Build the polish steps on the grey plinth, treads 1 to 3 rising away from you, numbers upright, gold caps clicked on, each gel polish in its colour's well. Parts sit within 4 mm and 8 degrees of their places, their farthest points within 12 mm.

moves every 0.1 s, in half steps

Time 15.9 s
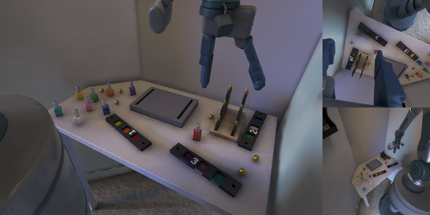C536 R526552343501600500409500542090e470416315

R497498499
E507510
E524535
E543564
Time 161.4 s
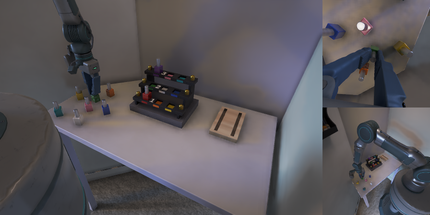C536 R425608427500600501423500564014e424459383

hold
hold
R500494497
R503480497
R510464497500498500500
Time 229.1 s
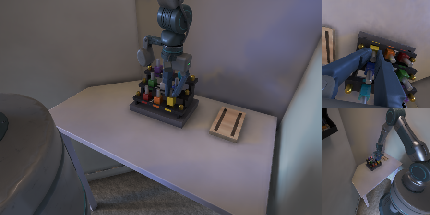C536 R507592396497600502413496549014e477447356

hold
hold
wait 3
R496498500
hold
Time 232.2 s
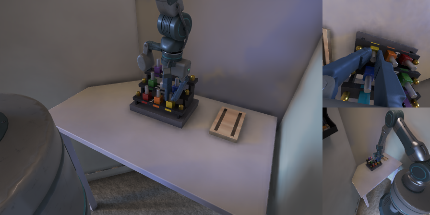C536 R507596396496600503414495550014e479450357

hold
hold
R499494498
R497484499
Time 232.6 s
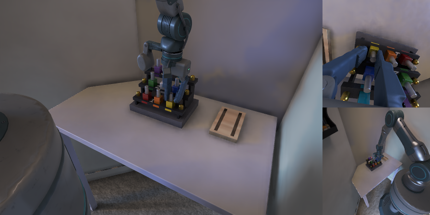C536 R507596396496600503414495550025e479449357

R493470500
R492442498
R490422490
R483412475
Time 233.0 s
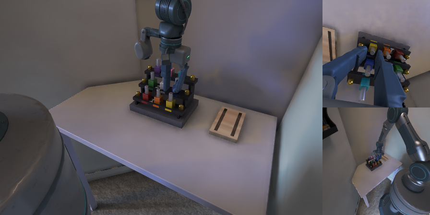C536 R506585396496600504414495550025e475441353

R476414458
R471418450
R469426446
R468440449
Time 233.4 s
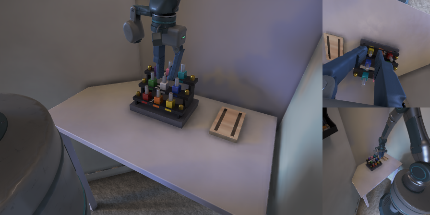C536 R499567385496600504414495550025e467427342

R473456458
R481476472
R490492483
R495500491
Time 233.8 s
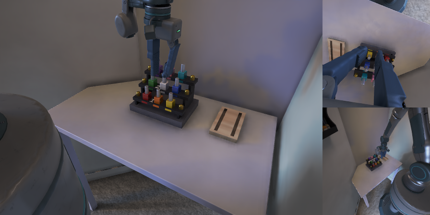C536 R496563379496600504413495550025e463421336

hold
hold
hold
hold
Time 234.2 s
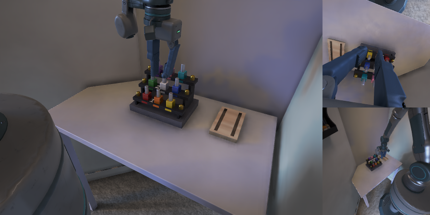C536 R496563379496600503414495550025e463421336

hold
hold
hold
hold
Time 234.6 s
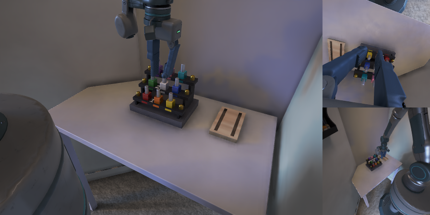C536 R496563379496600503414495550025e463421336

done
